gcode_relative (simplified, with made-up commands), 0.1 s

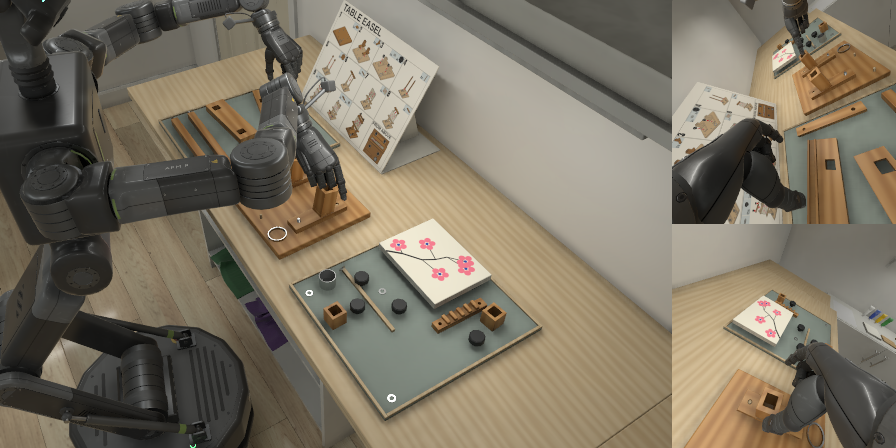R 519 -57 996, 19 7 -98, 28 -96 -1, 58, tips 15 -2 124, 15 99 126, 6 43 75, -10 40 66, -22 39 60. L 505 343 1013, 0 0 -100, -50 87 0, 56, tips 15 2 124, 15 -95 125, 6 -44 74, -10 -40 66, -22 -39 60. Base. Camera 237 -1059 1887, 20 68 -70, 96 -28 0

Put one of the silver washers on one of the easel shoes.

T1 G91 G1 X2.5 Y-15.9 Z-3.9 A0.0 B0.6 C-1.4 S41.6
T1 M100 (thumb) 0.5 4.0 -5.5
T1 M100 (index) 0.0 -3.5 -3.6
T2 G91 G1 X0.0 Y0.0 Z0.0 A0.0 B0.0 C0.0 S56.0
